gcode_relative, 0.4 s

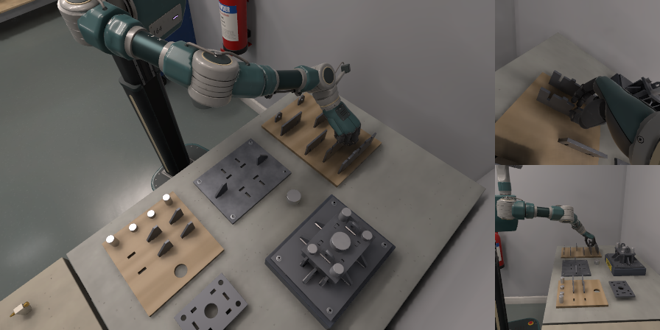R 679 114 920, 10 10 -99, 96 -26 7, 15, tips 15 31 124, 24 62 125, 6 60 125, -10 40 66, -22 39 59. Base. Camera 730 -512 1641, -30 44 -84, 85 53 -2

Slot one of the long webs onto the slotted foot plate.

G91 G1 X0.3 Y0.4 Z-12.5 A0.0 B0.0 C0.0 S1.8
M100 (thumb) 0.1 4.2 0.0
M100 (index) 0.0 -6.0 0.1
M100 (middle) 0.0 -6.0 0.1
